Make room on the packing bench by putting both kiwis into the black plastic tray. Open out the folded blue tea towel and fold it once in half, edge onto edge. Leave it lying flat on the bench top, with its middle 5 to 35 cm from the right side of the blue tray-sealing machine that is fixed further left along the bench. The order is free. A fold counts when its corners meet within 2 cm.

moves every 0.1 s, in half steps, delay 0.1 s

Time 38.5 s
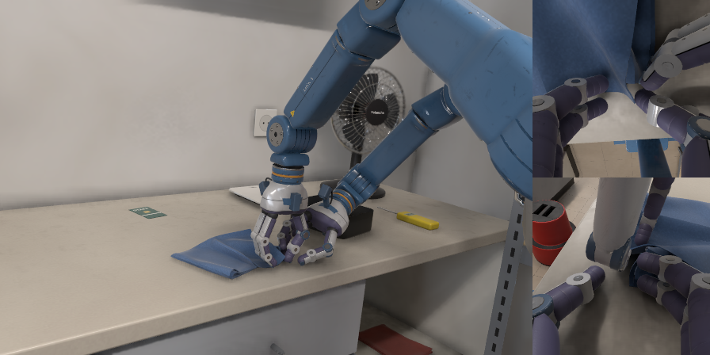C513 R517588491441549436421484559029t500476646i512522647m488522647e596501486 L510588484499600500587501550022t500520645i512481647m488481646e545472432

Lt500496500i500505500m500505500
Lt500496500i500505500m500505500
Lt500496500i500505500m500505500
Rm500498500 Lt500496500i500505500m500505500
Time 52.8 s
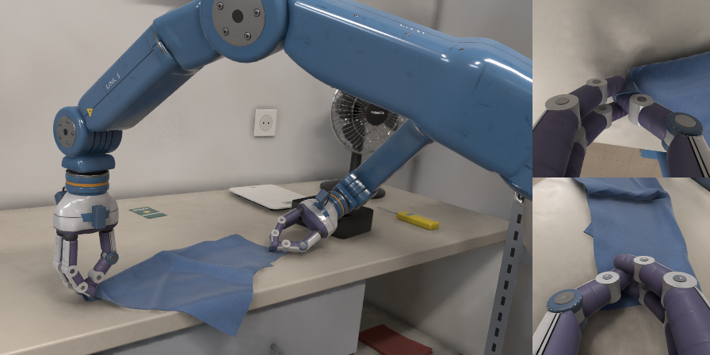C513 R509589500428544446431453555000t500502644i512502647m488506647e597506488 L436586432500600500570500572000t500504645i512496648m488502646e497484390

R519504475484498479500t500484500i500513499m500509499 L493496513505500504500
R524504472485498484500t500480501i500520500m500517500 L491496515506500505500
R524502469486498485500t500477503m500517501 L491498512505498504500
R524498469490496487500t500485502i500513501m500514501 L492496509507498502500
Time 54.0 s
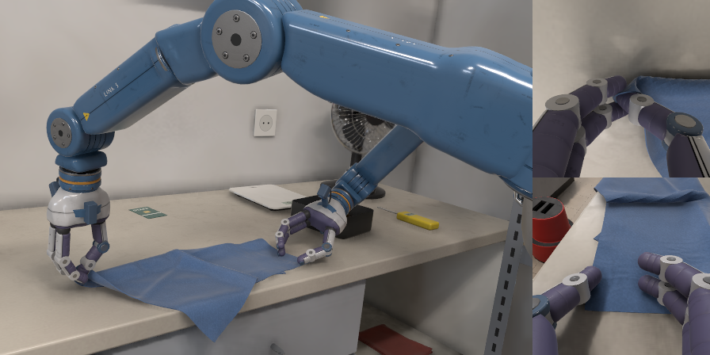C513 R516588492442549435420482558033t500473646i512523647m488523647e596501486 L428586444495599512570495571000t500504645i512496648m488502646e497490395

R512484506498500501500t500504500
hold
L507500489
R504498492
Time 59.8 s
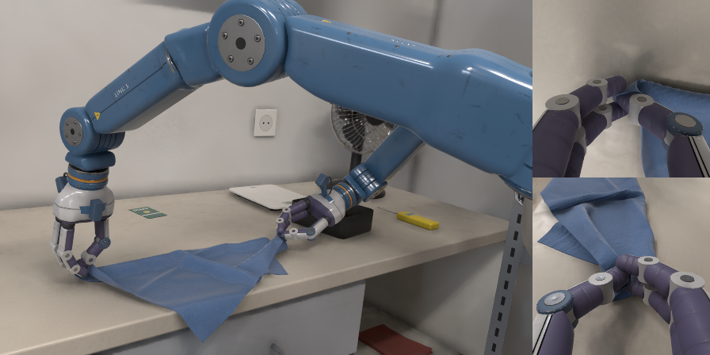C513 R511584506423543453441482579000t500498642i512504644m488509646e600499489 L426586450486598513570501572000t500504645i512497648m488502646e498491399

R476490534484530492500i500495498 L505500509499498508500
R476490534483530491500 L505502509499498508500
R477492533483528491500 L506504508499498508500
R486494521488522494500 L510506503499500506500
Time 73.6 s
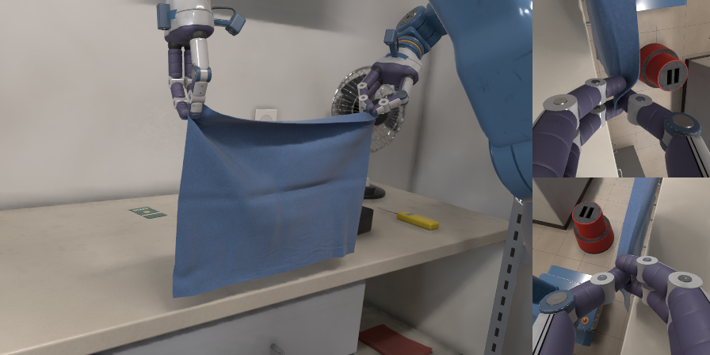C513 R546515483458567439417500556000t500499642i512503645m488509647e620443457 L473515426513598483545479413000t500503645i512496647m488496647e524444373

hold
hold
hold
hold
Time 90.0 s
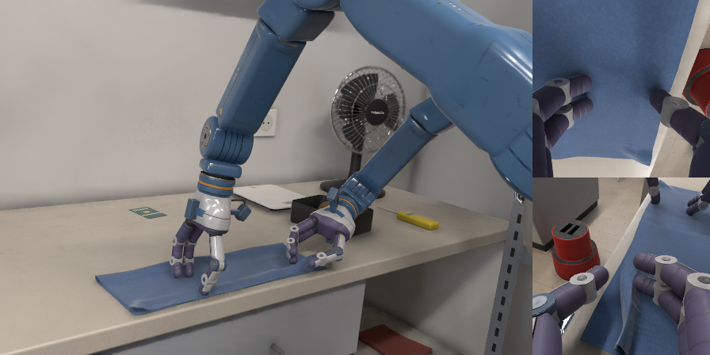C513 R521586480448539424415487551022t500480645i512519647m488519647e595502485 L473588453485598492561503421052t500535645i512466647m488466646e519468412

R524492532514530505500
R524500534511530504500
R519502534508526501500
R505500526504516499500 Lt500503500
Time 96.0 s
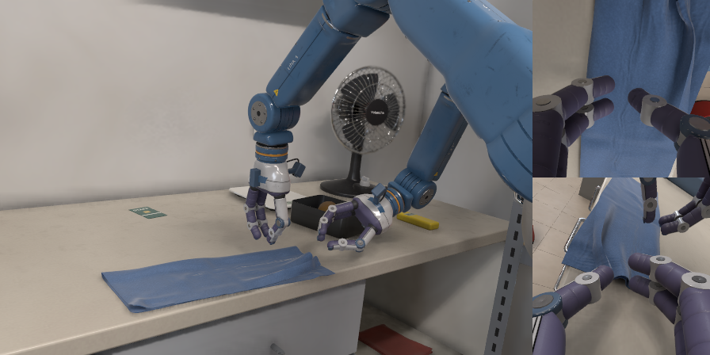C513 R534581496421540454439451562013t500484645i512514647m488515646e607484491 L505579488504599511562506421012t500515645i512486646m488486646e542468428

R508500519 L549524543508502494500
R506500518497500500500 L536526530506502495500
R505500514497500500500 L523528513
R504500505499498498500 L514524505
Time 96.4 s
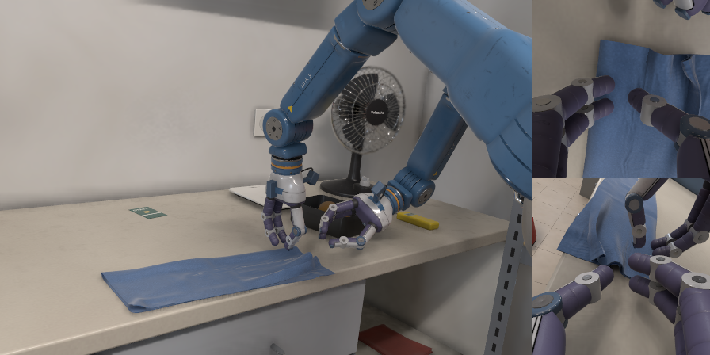C513 R535581500421540453438453563013t500484645i512514647m488515646e609485493 L512584496507599515561507421012t500515645i512486646m488486646e544472432

R503498500 L508518501502500499500
L498510507
L488504514
L482504519t500501501
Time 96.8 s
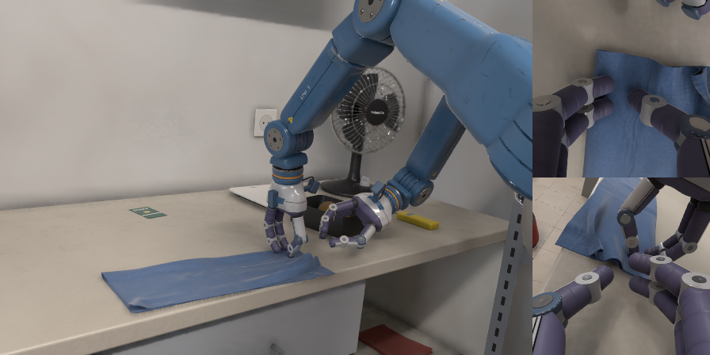C513 R536581501422540452437453563013t500484645i512514647m488515646e609486494 L513588499507599516561508421011t500514645i512486646m488486646e543477434

L477504523t500502501
L477504523
L479504522
L489504511t500502501
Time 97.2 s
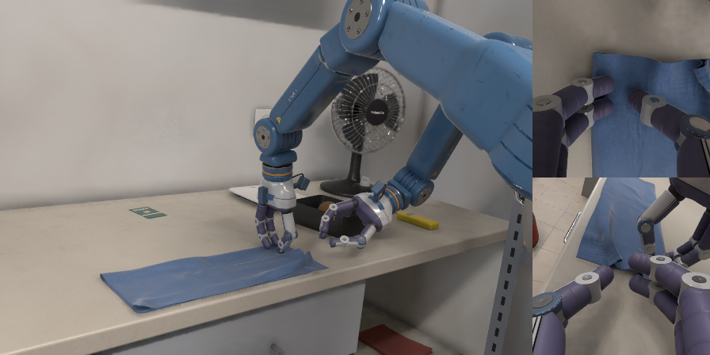C513 R536581501422540452437453563013t500484645i512514647m488515646e609486494 L508588504508598515561507421012t500515645i512486646m488486646e539481434

hold
hold
L504504495
hold
hold
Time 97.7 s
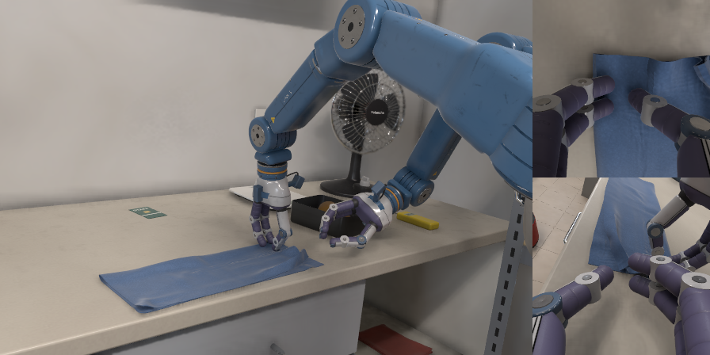C513 R536581501422540452437453563013t500484645i512514647m488515646e609486494 L506588506508598516561508421012t500515645i512486646m488486646e538484435

hold
Lt500502502
R498498497
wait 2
Lt500503501
hold
R499500496499500498500
R487498487492498493500
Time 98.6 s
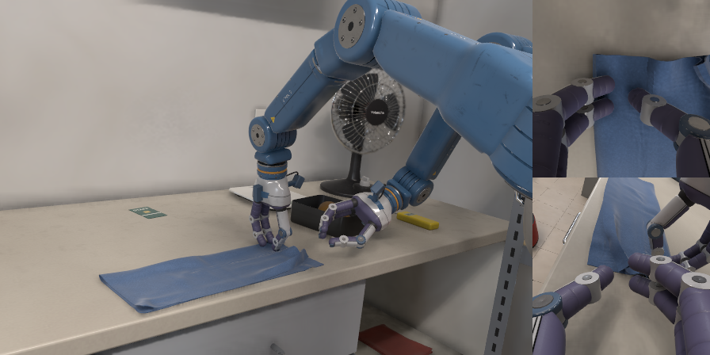C513 R535581501422540452437453563013t500484645i512514647m488515646e609486494 L506588506508598516561508421012t500515646i512486646m488486646e538484435

R477498477486496485500
R472498474484496482500
R472498474482496481500
R472496474481496482500
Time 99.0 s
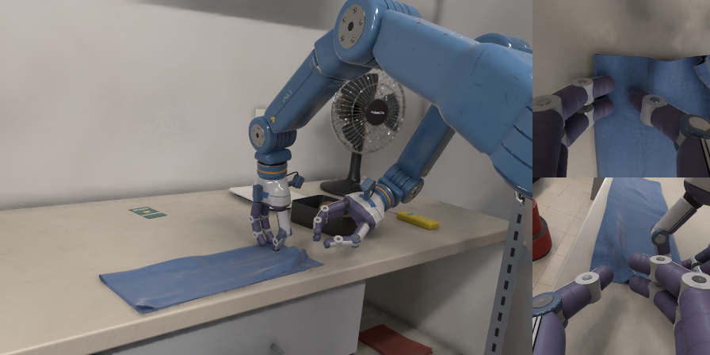C513 R531581497428543446431467565013t500484645i512514647m488515646e604488490 L506588506508598516561508421012t500515646i512486646m488486646e538484435

R474500472482496483500
R480510480490498490500
R485520487
R494524492
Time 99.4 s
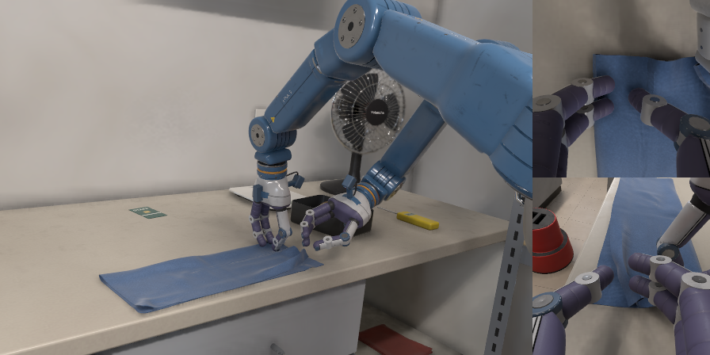C513 R525583493434545440427481566013t500484645i512514647m488515646e600492488 L506588506508598516561508421012t500515646i512486646m488486646e538484435

R499520496
R500518497 Lt500503500
R500514497
R504508492
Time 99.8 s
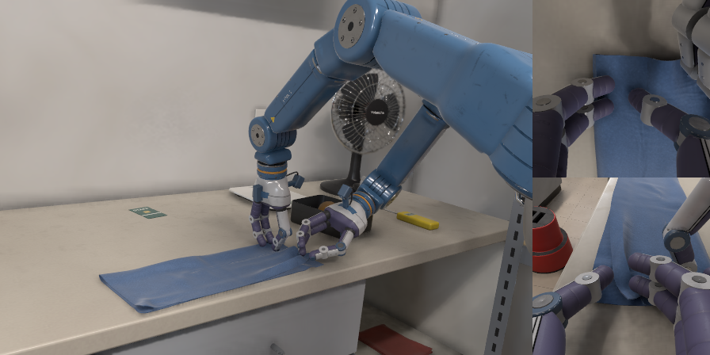C513 R525587493434545440427481566013t500484645i512514647m488515646e600495489 L506588506508598516561508421012t500515645i512486646m488486646e538484435

R509502488 Lt500503501
R515502483m500499500
R520502477 Lt500503502
R523500474
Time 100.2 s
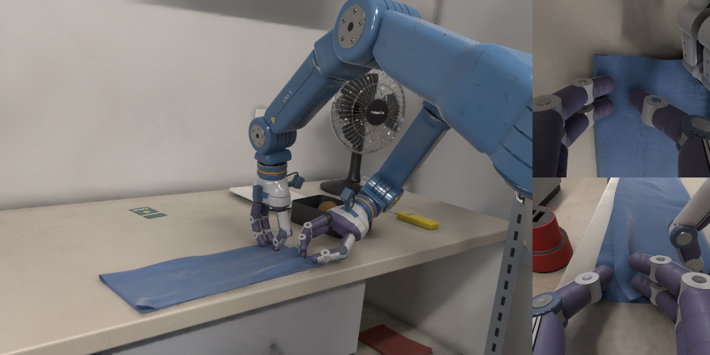C513 R526588491433544440428480566014t500484645i512514647m488517647e600495488 L506588506508598516561508421013t500516645i512486646m488486646e538484435

R522500476m500496499
R520500477m500496499
R518500478m500495499
R513500485
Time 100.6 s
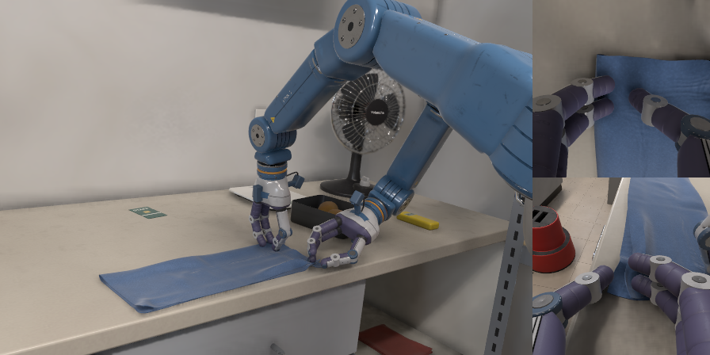C513 R531588487433545440428480566014t500484645i512514647m488517647e600491487 L506588506508598516561508421013t500516645i512486646m488486646e538484435

R507500489m500495499
R504500492
Rm500494498
hold
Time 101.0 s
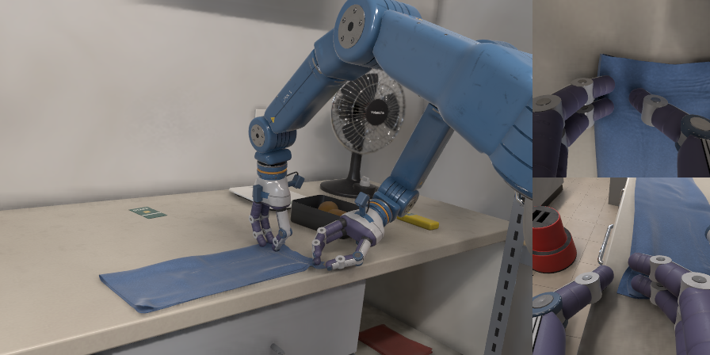C513 R532588485433545440428480566014t500484645i512514647m488516647e600490487 L506588506508598516561508421013t500516645i512486646m488486646e538484435

Rm500493498
Rm500493498 Lt500502502
R502494496
R502488499
R501476502
R506466508m500502500
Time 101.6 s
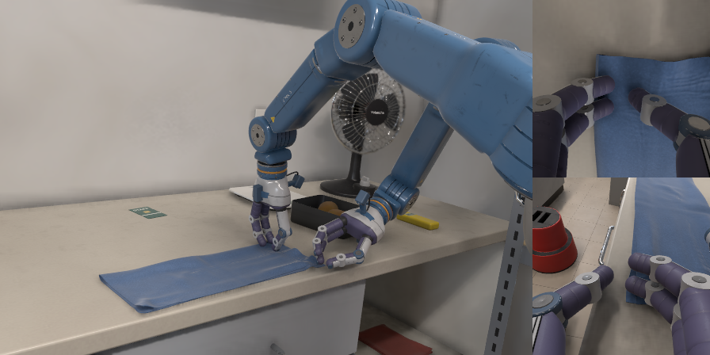C513 R532587486433545440427480566011t500484645i512514647m488510645e600489487 L506588506508598516561508421012t500515646i512486646m488486646e538484435

R521464517m500504501 Lt500503501
R531470527
R535478529m500503501
R528486524
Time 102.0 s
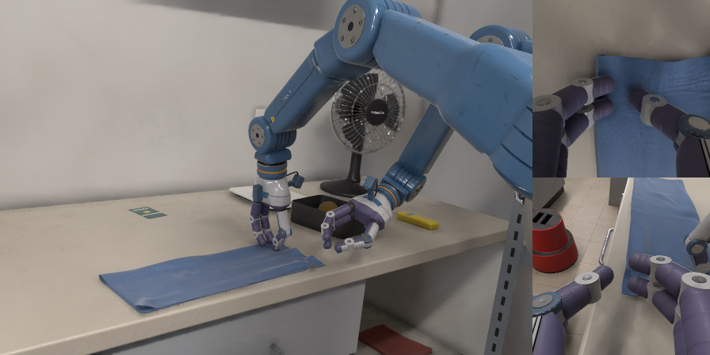C513 R537580490433545440428480566012t500484645i512514647m488513646e604484489 L506588506508598516561508421012t500515646i512486646m488486646e538484435

R517494512
Lt500503501
hold
hold
R513470510t500488500i500512500m500512500 L501482492t500516500i500488500m500488500
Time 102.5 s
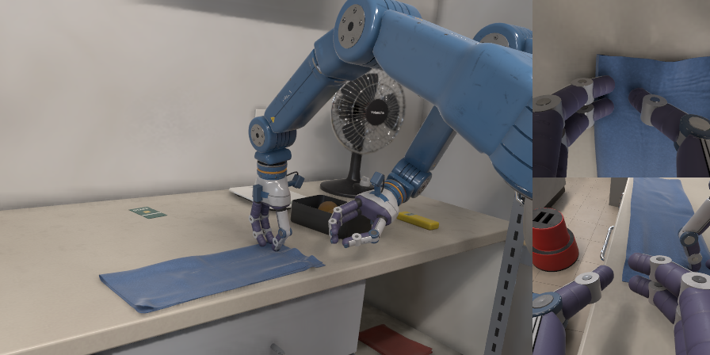C513 R540579493434545440427481566013t500484645i512514647m488514647e608482492 L506588506508598516561508421013t500516646i512486646m488486646e538484435

R528442524t500482500i500519500m500519500 L495460481497500502500t500527499i500480500m500480500
R535434526t500484500 L479456456490498510500t500521498
R535436526502500499500i500510500 L465466429484496515500t500508499m500489500
R531442524506502488500 L455474416481496518500t500498500
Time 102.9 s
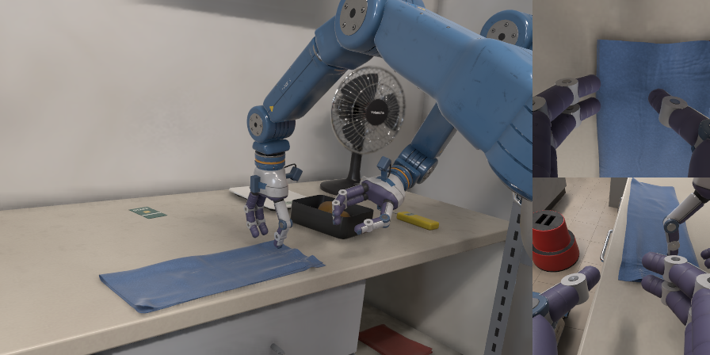C513 R544570498433545440428481566042t500469646i512529647m488529647e615475493 L503583502504599512562507422050t500537645i512471647m488470646e538478432

R526450523511506479500 L450478412479496519500
R523456520515506473500 L448484414479496519500
R523460520514506472500 L452490418480496520500
R523460520515508471500 L454500424481496525500
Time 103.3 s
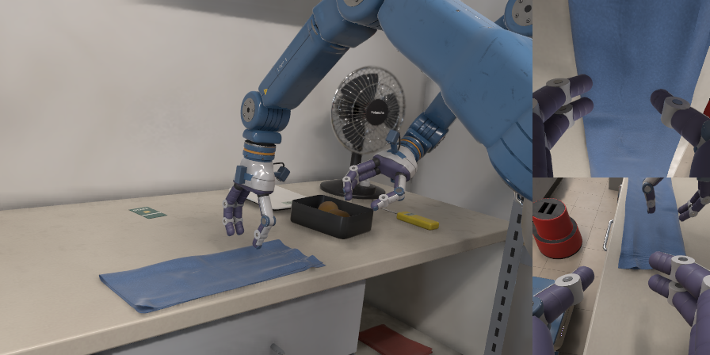C513 R550559503438557446428485567049t500466646i512533647m488533647e623463489 L492578484491600498563504423052t500536645i512466646m488466646e537470427

R525460519515508471500 L458512429482498526500
R525460519515506471500 L458518429484498528500
R523460520515506471500 L456522430484498528500
R520462520514508472500 L457522432485498527500
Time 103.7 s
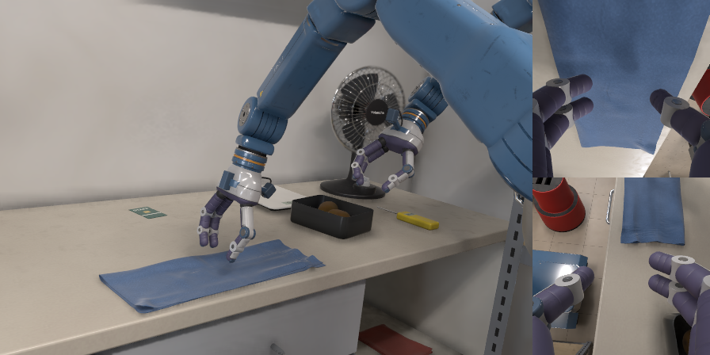C513 R556551509450575457429494570050t500466646i512533647m488533647e626453481 L481580468474595486564506424052t500535645i512466646m488466646e535468424

R519464518512508473500 L460520435484498525500
R515478509509504483500 L475512458489500516500
R507492499
R503498498 L501498494500500503500
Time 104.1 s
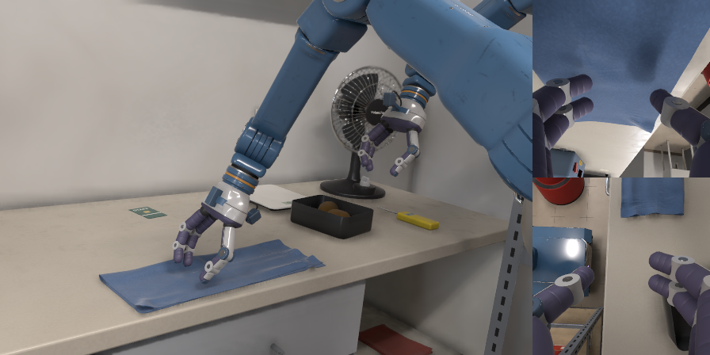C513 R560545513463587466432500573050t500466646i512533647m488533647e627448475 L473584456460589476564508423052t500535645i512466646m488466646e531470424

L503498498
hold
hold
hold
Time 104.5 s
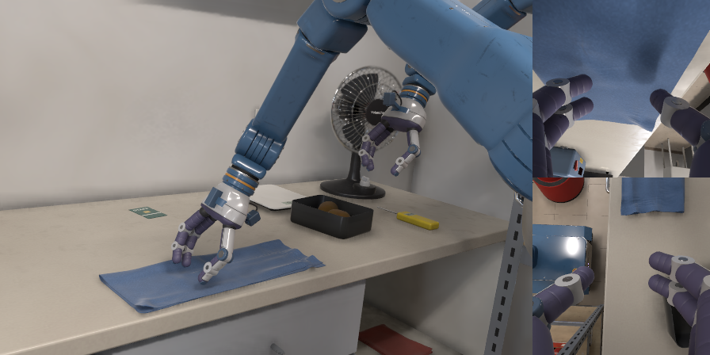C513 R560545513464587466432500573050t500466646i512533647m488533647e626448475 L473584456459588476564509423052t500535645i512466646m488466646e531470424

R504498495 L501498494
L501500494
hold
hold
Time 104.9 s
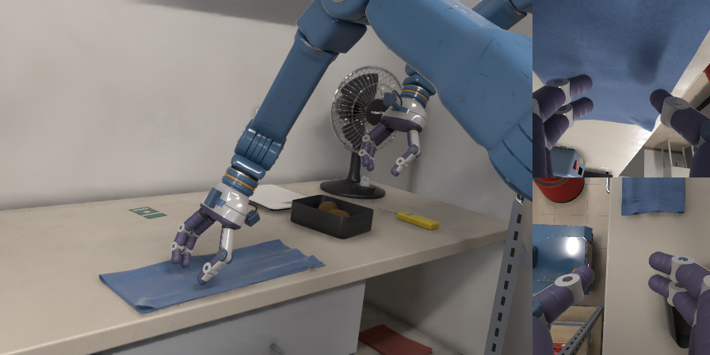C513 R560545513464587466432500573050t500466646i512533647m488533647e627448475 L472585456459588476564509423052t500535645i512466646m488466646e531470424

hold
L502508496
L502516496
L503518498
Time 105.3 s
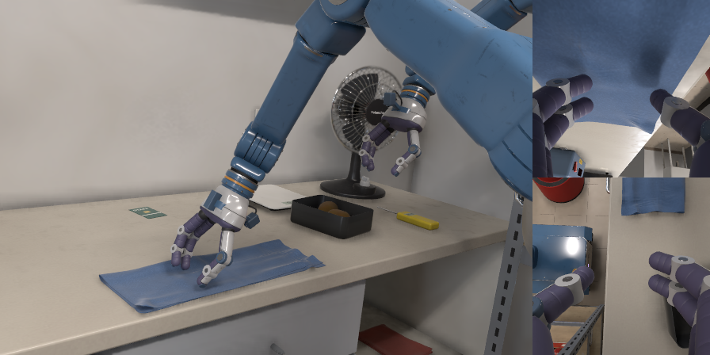C513 R560545513464587466432500573050t500466646i512533647m488533647e627448475 L472586455459588476564509423052t500535645i512466646m488466646e531470424

L500514497
L494506495
R502498496 L483504491
L459504486500500503500
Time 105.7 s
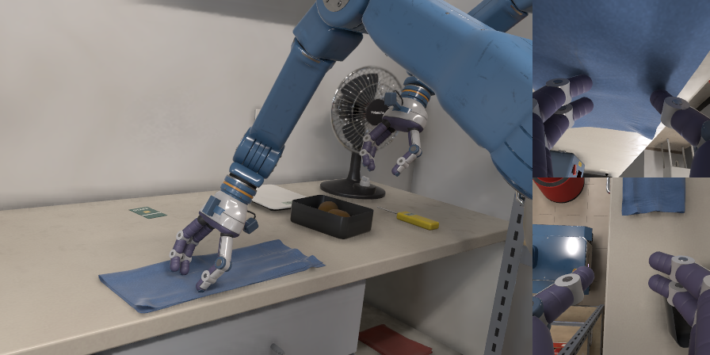C513 R560545513463587466432500573050t500466646i512533647m488533647e627448475 L471588455459588476564509423052t500535645i512466646m488466646e530473425

L438504479
L425504475
L422504474500500503500
L421504473
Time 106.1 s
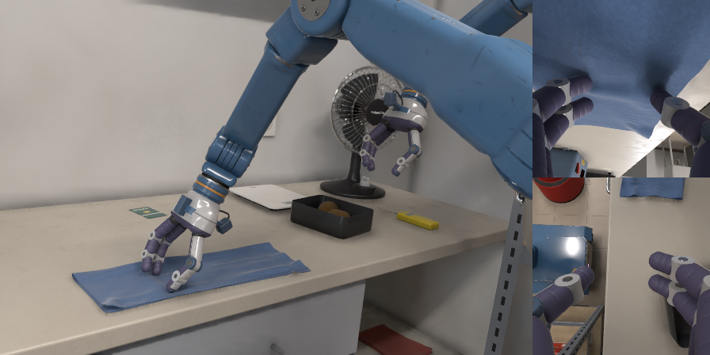C513 R560545513463587466432500573050t500466646i512533647m488533647e627448475 L458588452459588475564508424052t500535645i512466646m488466646e521476420

L422504472t500500501
L424504473501500504500
L422504472
L422504472500500503500
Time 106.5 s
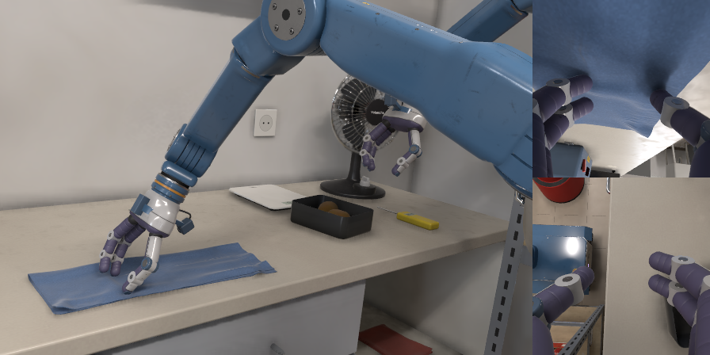C513 R560545513463587466432500573050t500466646i512533647m488533647e627448475 L442588448458587474564508424052t500535645i512466646m488466646e512482415

L422504472498500504500
L428506470
L439510467498500501500
L456512469
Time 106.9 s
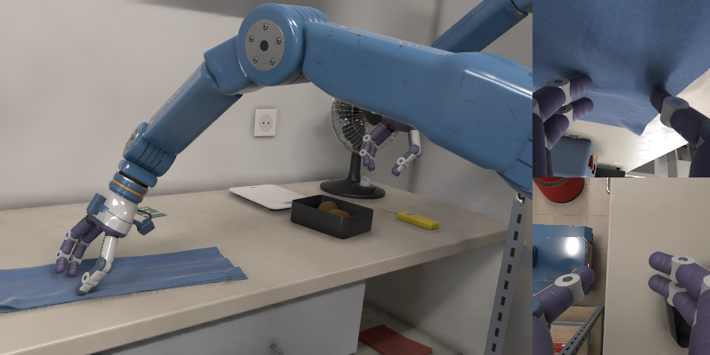C513 R560545513463587466432500573050t500466646i512533647m488533647e627448475 L425588444458587473564508424052t500535646i512466646m488466646e506491412

L475514474500500500500i500499501
L491514479
Lt500499500
Li500498501
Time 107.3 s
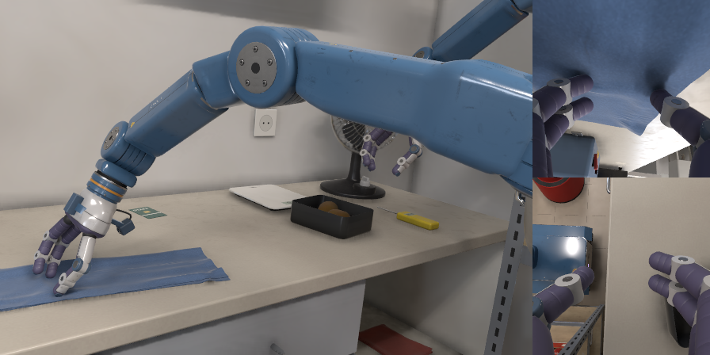C513 R560545513463587466432500573050t500466646i512533647m488533647e627448475 L419588442458587473564508424052t500536646i512467646m488466646e503498410

hold
L511514481497500500500
L504516472497500502500
L495516464494500505500
L491514456492498506500
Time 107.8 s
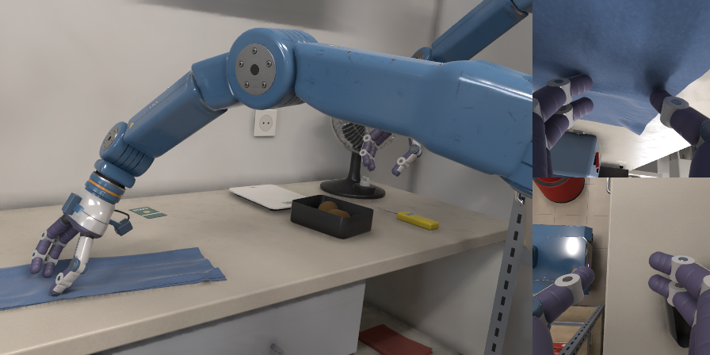C513 R560545513463587466432500573050t500466646i512533647m488533647e627448475 L417588441456585473564509424051t500534645i512466647m488466646e502499410

L491514456492498506500i500499500
L491514456492498506500
L494514456494498505500t500501500
L505514464494498502500t500502501
